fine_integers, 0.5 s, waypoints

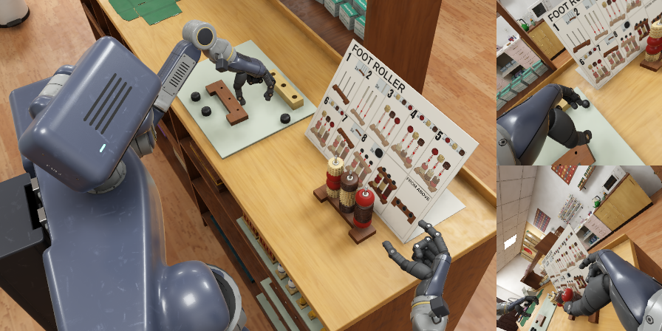R 521 -119 1022, -10 100 0, 100 10 0, 50, tips 15 3 124, 15 91 125, 6 44 75, -10 40 66, -21 39 60. L 431 437 979, -6 -17 -98, -99 14 3, 52, tips 15 -13 124, 23 -80 125, 6 -81 126, -10 -40 66, -22 -39 60. Base. Camera 90 -535 1972, 18 60 -78, 91 -40 -10
52057,-11888,102244,-11396,-12546,-11348,4967,1533,256,12432,1547,9093,12518,611,4353,7474,-969,4009,6645,-2129,3896,6007,43122,43728,97868,19615,-22509,1358,5199,1479,-1335,12428,2325,-8006,12509,633,-8062,12563,-978,-4039,6573,-2151,-3908,5957,0,0,0

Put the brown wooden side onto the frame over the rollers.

52077,-11864,102227,-11394,-12541,-11348,4971,1529,255,12429,1551,9097,12516,611,4325,7469,-971,4012,6663,-2064,3922,5930,39635,57354,92291,22839,-21487,116,5216,1482,-1326,12429,2323,-8024,12510,630,-8067,12560,-980,-4039,6550,-2133,-3911,5929,0,1,-1
